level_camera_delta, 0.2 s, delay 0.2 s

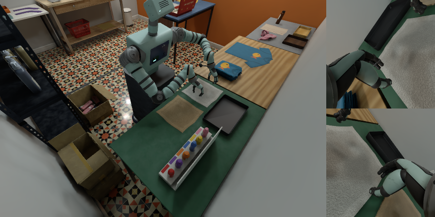R 268 789 816, 0 100 0, 82 0 -57, 40, tips 13 13 105, 18 65 105, 3 66 105. L 408 788 957, 0 100 1, -58 0 82, 39, tips 13 -14 104, 18 -65 105, 4 -65 105. Base. Camera 848, 1 77 64, 100 -1 0

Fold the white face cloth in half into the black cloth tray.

R500506499500500500501t500500500i500500500m500500500 L500506500500500500501t500500500m500500500 B500500500
